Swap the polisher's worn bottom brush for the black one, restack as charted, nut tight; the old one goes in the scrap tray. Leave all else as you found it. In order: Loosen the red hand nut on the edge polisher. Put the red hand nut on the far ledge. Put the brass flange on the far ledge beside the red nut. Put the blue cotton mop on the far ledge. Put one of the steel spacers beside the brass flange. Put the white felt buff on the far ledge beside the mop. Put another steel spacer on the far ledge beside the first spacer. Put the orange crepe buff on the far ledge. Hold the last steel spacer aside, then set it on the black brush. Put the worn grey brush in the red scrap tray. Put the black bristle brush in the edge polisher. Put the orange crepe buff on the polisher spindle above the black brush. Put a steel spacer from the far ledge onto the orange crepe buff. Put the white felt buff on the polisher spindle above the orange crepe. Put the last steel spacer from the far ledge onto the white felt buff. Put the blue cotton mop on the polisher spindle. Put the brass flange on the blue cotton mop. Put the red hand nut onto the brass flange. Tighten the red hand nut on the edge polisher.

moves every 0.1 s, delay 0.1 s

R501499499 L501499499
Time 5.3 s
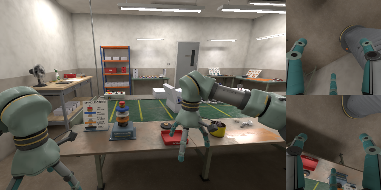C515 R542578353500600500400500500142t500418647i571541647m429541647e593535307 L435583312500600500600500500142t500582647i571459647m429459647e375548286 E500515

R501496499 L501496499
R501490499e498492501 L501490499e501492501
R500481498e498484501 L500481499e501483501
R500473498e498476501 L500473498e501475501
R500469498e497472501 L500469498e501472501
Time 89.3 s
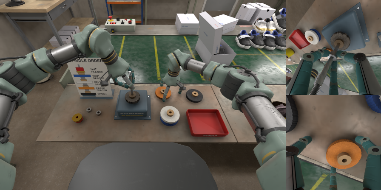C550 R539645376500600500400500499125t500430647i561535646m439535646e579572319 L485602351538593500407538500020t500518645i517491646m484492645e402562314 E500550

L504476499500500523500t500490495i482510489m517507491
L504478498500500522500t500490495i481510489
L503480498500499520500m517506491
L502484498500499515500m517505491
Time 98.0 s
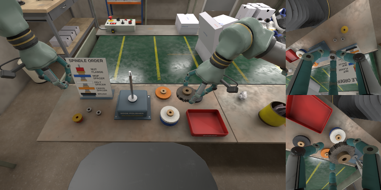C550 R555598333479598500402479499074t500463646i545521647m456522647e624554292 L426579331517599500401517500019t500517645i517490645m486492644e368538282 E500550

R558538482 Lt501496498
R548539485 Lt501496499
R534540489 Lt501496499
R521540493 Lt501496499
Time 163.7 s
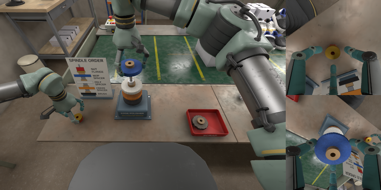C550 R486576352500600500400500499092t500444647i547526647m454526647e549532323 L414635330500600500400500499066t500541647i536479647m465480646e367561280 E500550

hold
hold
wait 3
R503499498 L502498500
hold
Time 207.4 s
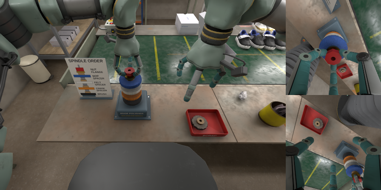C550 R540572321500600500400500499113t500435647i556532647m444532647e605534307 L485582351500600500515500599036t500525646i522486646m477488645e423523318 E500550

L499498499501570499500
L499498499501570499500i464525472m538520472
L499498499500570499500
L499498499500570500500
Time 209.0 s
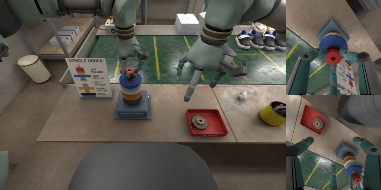C550 R540572321500600500400500499113t500435647i556532647m444532647e605534307 L485583351500600500469500405035t500526646i522487646m478487645e424515316 E500550

hold
hold
L500498499500499500500t500476488i471520481m530516481
L500498499500498500500t500491497i489507496m511506496
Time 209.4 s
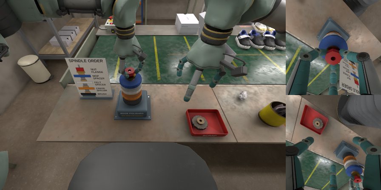C550 R540572321500600500400500499113t500435647i556532647m444532647e605534307 L485583351500600500462500407035t500526646i523487646m478487645e425515316 E500550

L500498499500496500500t500501500i500499500m499500500
L500498499500491500500t500502500i501499500m498499500
L500498498500472500500t500502500i502498500m498498500
L499499498500451500500t500503500i503498500m497498500
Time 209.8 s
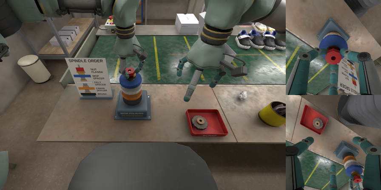C550 R540572321500600500400500499113t500435647i556532647m444532647e605534307 L485582351500600500469500405041t500529646i525486646m476486646e425515316 E500550

L499499498500437500500
L499499499500432500500
L499499499500431500500t500501500i502499500m498499500e500509503
L499499499500430500500t500501500
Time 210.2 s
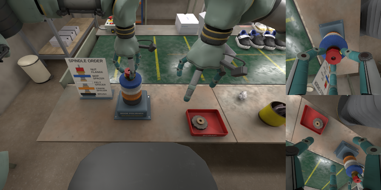C550 R540572321500600500400500499113t500435647i556532647m444532647e605534307 L485582351500600500541500409047t500531646i527484647m473484646e424516316 E500550

L499500498500430500500t500502500m498499500
L500499499500430500500
L499499498500430500500
L499498499500431500500
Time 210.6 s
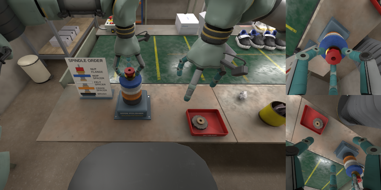C550 R540571321500600500400500499113t500435647i556532647m444532647e605534307 L485582351500600500596500471050t500533646i528483647m471483646e424518317 E500550

L499499498500431500500
L499499498500431500500
L499499498500430500500
L500498499500430500500
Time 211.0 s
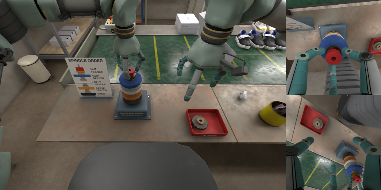C550 R540571321500600500400500499113t500435647i556532647m444532647e605534307 L485582351500600500585500552050t500533646i528483647m471483646e423520317 E500550

L500499499500430500500
L500499499500430500500
L500499499500431500500
L499499499500431500500e500512504
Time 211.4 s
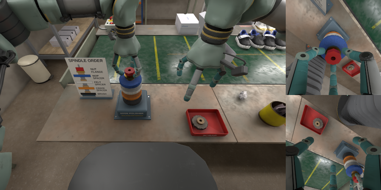C550 R540571321500600500400500499113t500435647i556532647m444532647e605534307 L485582351500600500517500598050t500533646i528483647m471483646e423522318 E500550

L499499499500430500500
L499499498500430500500
L499499498500430500500
L499499498500431500500
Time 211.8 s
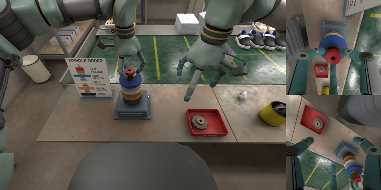C550 R540571321500600500400500499113t500435647i556532647m444532647e605534307 L485582351500600500438500578050t500533646i528483647m471483646e422525319 E500550

L499499499500431500500
L499498499500431500500
L499499499500430500500
L500499499500434500500
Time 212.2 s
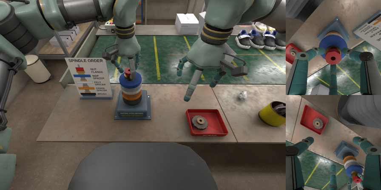C550 R540571321500600500400500499113t500435647i556532647m444532647e605534307 L485582351500600500400500506050t500533646i528483647m471483646e422529320 E500550

L500499499500454500500
L500499498500476500500
hold
hold
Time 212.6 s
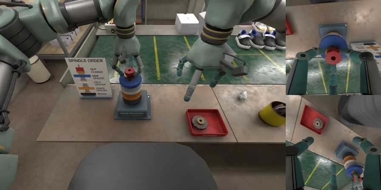C550 R540571321500600500400500499113t500435647i556532647m444532647e605534307 L485582351500600500410500456050t500533646i528483647m471483646e422532320 E500550

hold
L499498499500501499500t500497500i497502500m503502500
L498499500500502499500t500490500i496503500m509505500
L498499500500504499500i496503500
L499499499500510500500t500496500i496503500m504502500
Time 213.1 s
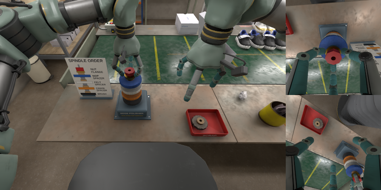C550 R540571321500600500400500499113t500435647i556532647m444532647e605534307 L485582351500600500410500456045t500530646i527485647m474485646e422532320 E500550

L500499499500529500500t500495498i491505497m506504497
L500499499500549500500t500482492i475515488m522513488
L499499499500563500500t500471484i465521476m535519476
L499498499501568500500t500477489i472518483m529515483
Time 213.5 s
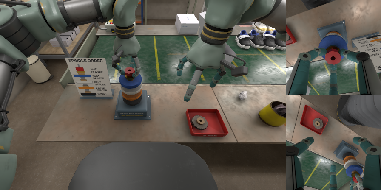C550 R540571321500600500400500499113t500435647i556532647m444532647e605534307 L485582351500600500401500484038t500526646i524486647m477487646e422530320 E500550

L499498499501570500500
L499498499501570500500
L499498499500570500500
L499498499500570500500
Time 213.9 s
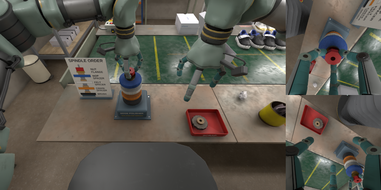C550 R540571321500600500400500499113t500435647i556532647m444532647e605534307 L485583351500600500422500563036t500525646i523485646m477488646e422526319 E500550

L499498499500570500500t500475488i470520480m532516480
L499498499501570499500t500472485i467522476m536518476
L498498499501570499500t500470483i464524472m539520472
L498498499501570499500
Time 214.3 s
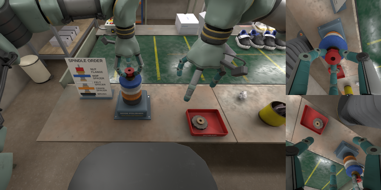C550 R540571321500600500400500499113t500435647i556532647m444532647e605534307 L485583351500600499495501600036t500525646i523485646m477488646e423523318 E500550

L498498499501570500500t500470483
L498498499501570500500m539519472
L498498499501570500500
L498497499501570500500
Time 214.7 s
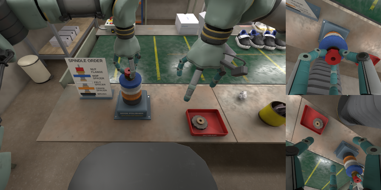C550 R540571321500600500400500499113t500435647i556532647m444532647e605534307 L485583351500600500572500570036t500525645i522485646m477488646e423520318 E500550

L498497499501570500500i466525473m540518472
L498498499500569500500
L498498499500562500500i468527474m542515472
L498497499500552500500
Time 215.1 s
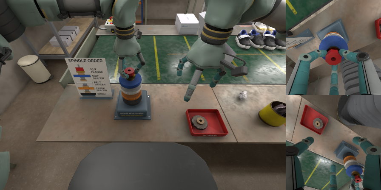C550 R540572321500600500400500499113t500435647i556532647m444532647e605534307 L485583351500600500600500493036t500525646i520484645m475490646e423518317 E500550

L498497499501540500500
L498497499501530500500i470529474m543512472
L498497499501519500500i471531474
Li472532474m545510471
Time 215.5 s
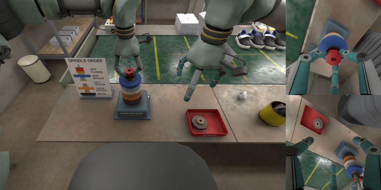C550 R540571321500600500400500499113t500435647i556532647m444532647e605534307 L485583351500600500583500444036t500525646i518482645m474492645e423517316 E500550

hold
Li473533473m545509471
hold
Lt499476488i475527480m538510478
